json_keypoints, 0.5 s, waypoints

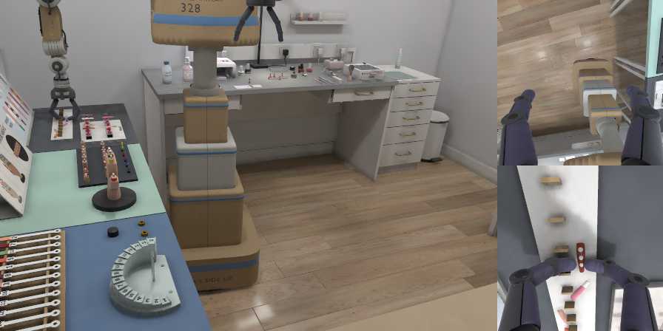R -10 -578 767, 0 0 -100, -7 100 0, 9, tips 0 -13 130, 0 13 131. L 386 135 1186, 0 0 -100, 0 -100 0, 126, tips 0 75 146, 0 -74 147. Base. Camera 1801 -176 1412, -88 19 -43, 18 98 5
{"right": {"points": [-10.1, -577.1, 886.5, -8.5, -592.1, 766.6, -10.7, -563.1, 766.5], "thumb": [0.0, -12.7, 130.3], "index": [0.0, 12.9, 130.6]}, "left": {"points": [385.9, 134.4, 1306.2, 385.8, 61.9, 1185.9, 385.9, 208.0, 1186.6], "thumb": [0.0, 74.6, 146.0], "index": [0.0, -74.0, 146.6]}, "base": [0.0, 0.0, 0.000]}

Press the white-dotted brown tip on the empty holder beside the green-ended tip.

{"right": {"points": [-10.2, -576.3, 885.3, -8.9, -586.8, 765.3, -10.5, -566.4, 765.2], "thumb": [0.0, -9.3, 128.9], "index": [0.0, 7.0, 129.0]}, "left": {"points": [385.9, 134.7, 1306.2, 385.7, 62.2, 1185.8, 385.9, 208.3, 1186.5]}}
